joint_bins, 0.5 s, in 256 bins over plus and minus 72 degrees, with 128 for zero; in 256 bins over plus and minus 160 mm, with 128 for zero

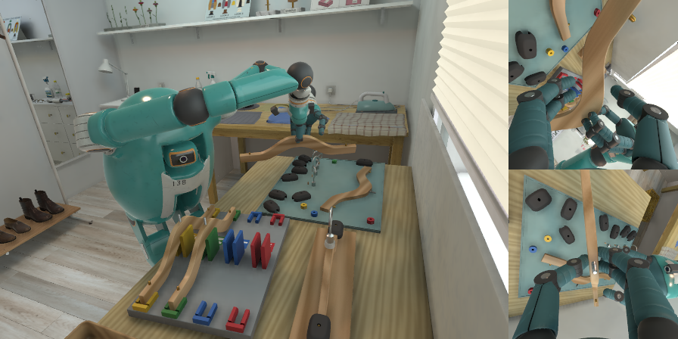R joints 130 5 -73 44 -54 85 115, 410 265 248, -32 35 -88, -61 63 47, 7, tips 0 -12 144, 12 11 146, -12 12 146. L joints 112 132 -104 126 -25 33 -37, 423 345 225, 60 -63 -49, 67 7 74, 51, tips 0 35 146, 12 -34 147, -12 -34 147. Torso joints 424. Base. Camera 1004 -513 563, -66 63 -40, 71 70 -7

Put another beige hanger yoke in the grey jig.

126 136 128 137 127 133 117 0 128 128 128 128 128 128 128 128 128 110 124 150 121 106 133 168 104 128 128 128 128 128 128 128 128 128 128 128 128 128
